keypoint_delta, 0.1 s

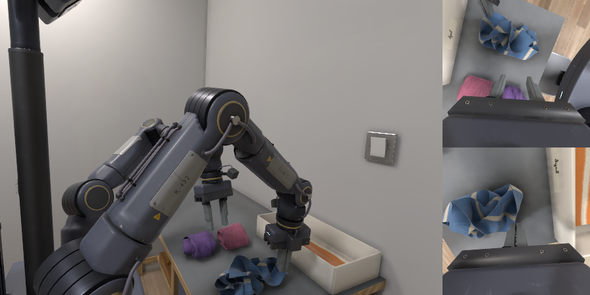R 183 411 636, -3 100 9, 96 0 29, 2. L 2 329 710, 16 97 -19, -76 0 -65, 44. Base. Camera 1231, 1 14 99, 100 -4 0

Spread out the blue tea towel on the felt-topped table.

R492463500507500503500500496 L495495517509496488512495485 B500500500
